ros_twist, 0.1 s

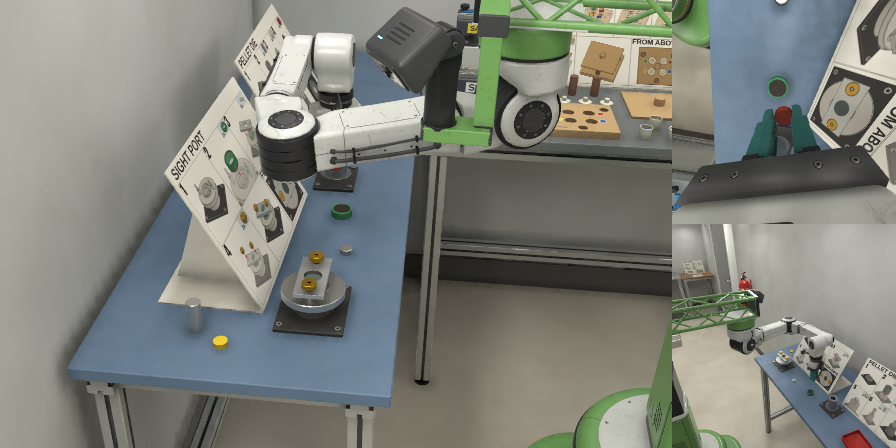R 664 -190 125, 0 0 -100, 88 47 0, 23. Base. Camera 386 1272 886, 16 -84 -52, -98 -19 0

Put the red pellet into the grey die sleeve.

twist: {linear: {x: 0.041, y: -0.228, z: 0.005}, angular: {x: -0.01, y: 0.00, z: -0.07}}
gripper: {position: 0.000}
cmd_vel: {linear: {x: 0.000, y: 0.000}, angular: {z: 0.00}}
